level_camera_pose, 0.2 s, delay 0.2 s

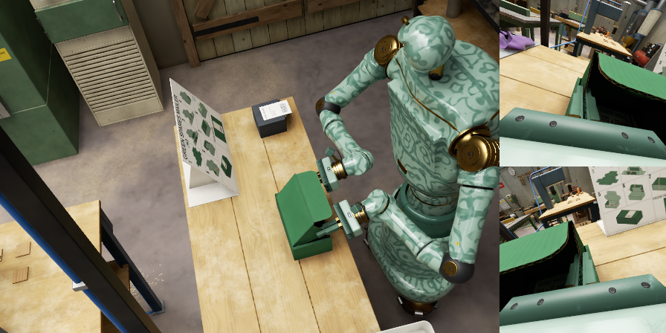R -32 1406 1025, -96 25 -16, -15 6 99, 3. L 15 1409 835, -93 23 -27, -29 -7 95, 2. Base. Camera 2316, -12 78 62, 99 15 0
R492852506404525484485506599003 L504852459407523473471493595002 B500500500

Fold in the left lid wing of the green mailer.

R494851507405524480481506598022 L504852459406523473471492595000
